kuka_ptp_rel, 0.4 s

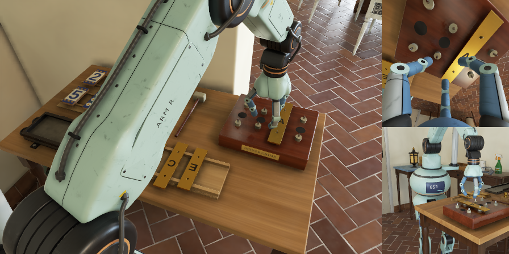R joints -6 41 83 -1 48 78, 572 56 112, 2 -1 -100, 31 -95 1, 58, tips 0 -37 146, 32 18 146, -32 18 146. Torso joints 292. Base. Camera -37 -237 693, 51 51 -69, 67 -74 -5

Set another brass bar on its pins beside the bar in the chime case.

PTP_REL {A1 -8.06, A2 -9.04, A3 18.59, A4 -1.23, A5 -9.08, A6 8.26}
